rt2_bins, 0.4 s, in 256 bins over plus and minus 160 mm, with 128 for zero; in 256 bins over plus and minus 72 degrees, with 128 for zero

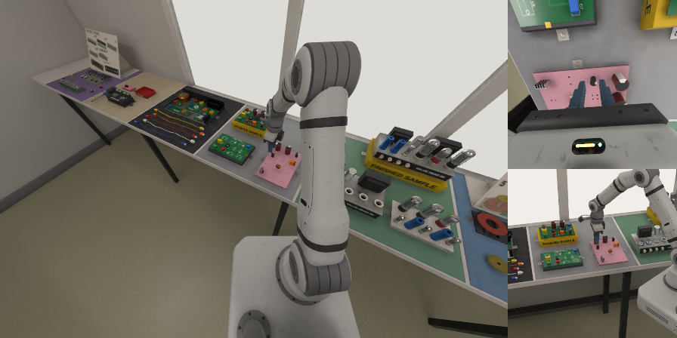R 591 61 72, 1 1 -100, 87 -49 0, 25. Base. Head 0 53. Camera -2 149 683, 60 0 -80, 0 -100 0

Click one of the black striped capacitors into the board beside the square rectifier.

0 127 123 118 128 128 128 196 128 128 128 128 128
